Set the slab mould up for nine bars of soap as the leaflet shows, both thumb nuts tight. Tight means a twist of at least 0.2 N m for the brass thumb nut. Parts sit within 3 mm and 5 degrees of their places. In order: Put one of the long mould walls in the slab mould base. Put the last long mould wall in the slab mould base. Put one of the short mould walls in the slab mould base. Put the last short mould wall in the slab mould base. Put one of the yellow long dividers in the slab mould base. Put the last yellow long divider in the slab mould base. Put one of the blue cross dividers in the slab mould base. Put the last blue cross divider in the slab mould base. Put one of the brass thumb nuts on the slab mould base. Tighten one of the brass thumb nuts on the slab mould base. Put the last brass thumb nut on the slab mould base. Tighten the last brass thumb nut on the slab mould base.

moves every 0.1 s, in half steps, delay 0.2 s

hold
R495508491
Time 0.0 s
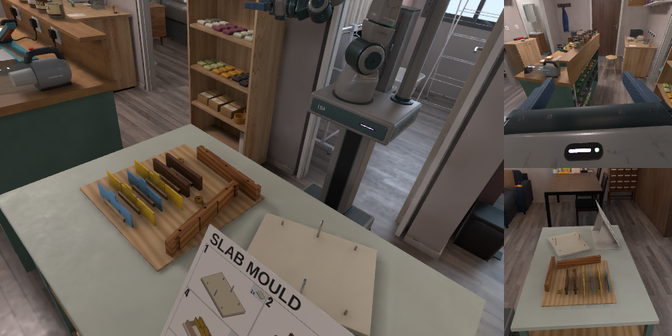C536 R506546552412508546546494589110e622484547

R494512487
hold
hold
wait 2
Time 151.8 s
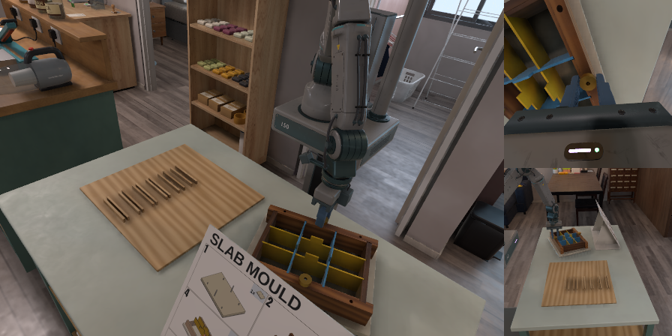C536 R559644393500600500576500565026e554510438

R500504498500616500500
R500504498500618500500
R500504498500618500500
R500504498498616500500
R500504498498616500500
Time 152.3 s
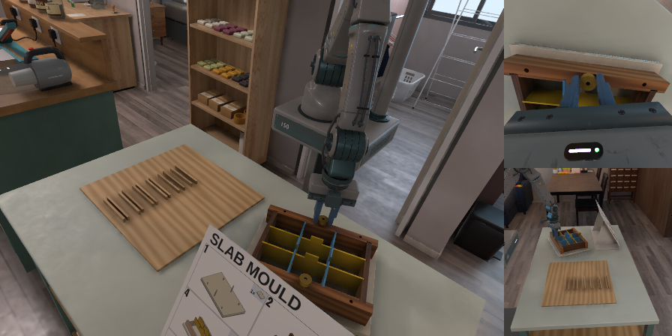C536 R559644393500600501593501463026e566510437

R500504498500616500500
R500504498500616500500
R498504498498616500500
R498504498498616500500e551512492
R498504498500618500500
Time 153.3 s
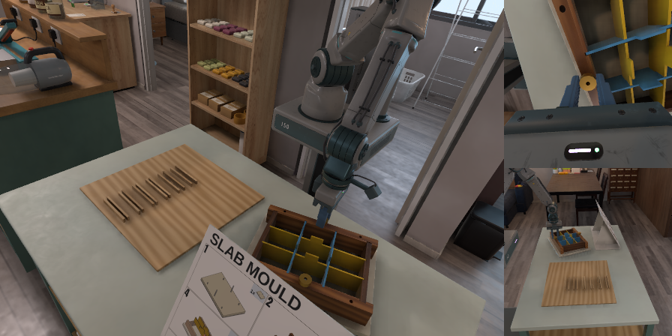C536 R559644393500600500441500419026e586513434

R498502500500452502510
R498500500500402502509
R498500500500382500500
R500498500500380500500
R500498500500380500500
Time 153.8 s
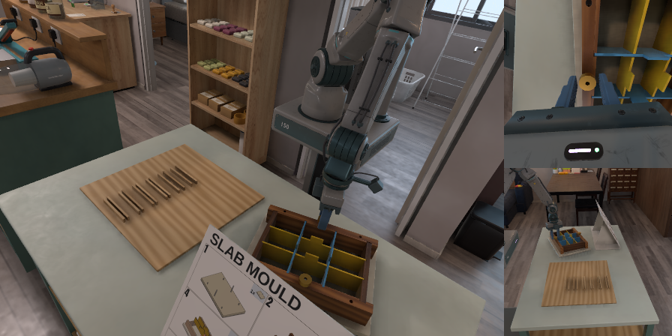C536 R558644393499600500495500400035e580511435

R500500500500382500500
R500500500500382500500
R500500500502382500500
R500500500502382500500
R500500500500382500500
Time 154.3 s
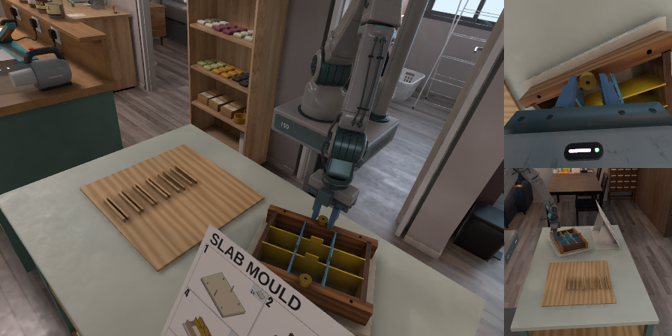C536 R559644393499600500588501452035e568510437

R500500500500382500500
R500500502500382500500
R500500500500382500500
R498500500500382500500
R500500500500382500500
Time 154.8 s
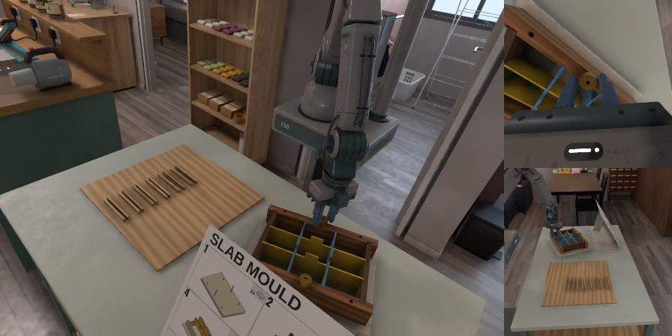C536 R559644393500600500581500558035e556510438

R500500500500382500500
R500500500500382500500
R500500500500382500500
R500500502500382500500
R500500500500382500500
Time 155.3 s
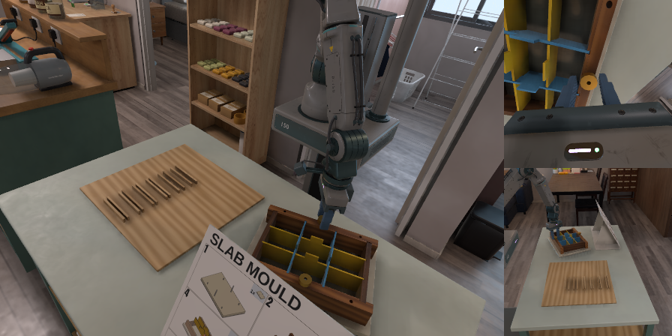C536 R559644393500600501484499599035e543513440

R500500500500382500500
R500500500500382500500
R500500502500382500500
R498500500500398500485
R500502500500480500500
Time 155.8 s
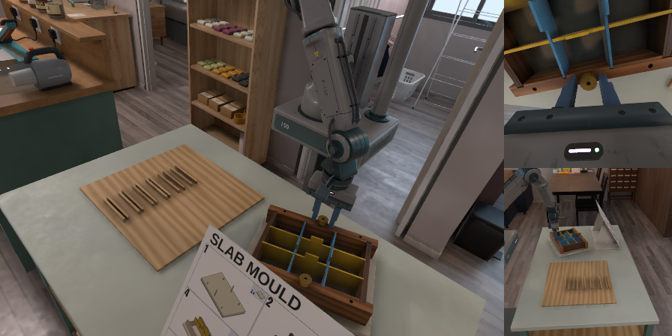C536 R559644393500600501404500529035e530518442

R500502500500568500500
R500502500500612500500
R500502500500622500500e555474492
R500502500500622500493
R500502500500620500504
